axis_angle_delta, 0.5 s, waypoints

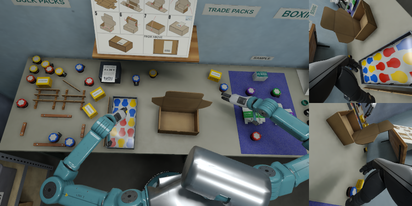R 499 -357 117, 44 -23 -87, 52 86 3, 86, tips 16 -4 124, 21 97 126, 5 98 125. L 497 289 123, 39 34 -86, -45 88 14, 85, tips 15 3 124, 21 -97 125, 4 -97 125. Base. Camera 132 192 1095, 39 -11 -92, -17 -98 5

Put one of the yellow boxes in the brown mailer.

right position: 20.1 0.5 -1.3; gripper: 8.6; thumb: 0.0 0.0 0.0; index: 0.0 0.0 0.0; middle: 0.0 0.0 0.0
left position: 18.3 8.3 -1.9; thumb: 0.0 0.0 0.0; index: 0.0 0.0 0.0; middle: 0.0 0.0 0.0
base: 0.0 0.0 0.0
